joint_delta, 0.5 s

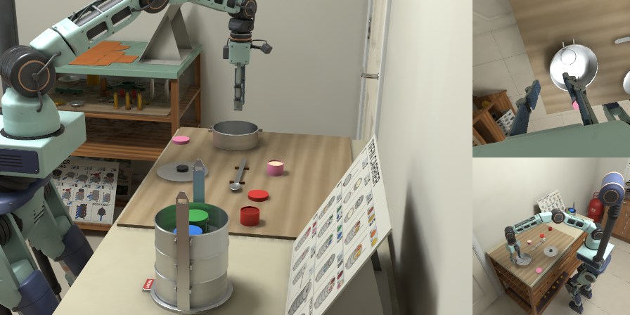R joints -42 58 17 51 -15 73 53, 459 502 976, 0 -1 -100, 6 -100 1, 57. Torso joints 388. Base. Camera 748 -1457 1552, -14 92 -36, 99 16 2

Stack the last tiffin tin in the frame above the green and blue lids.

R494527494529495445502460 B500500500
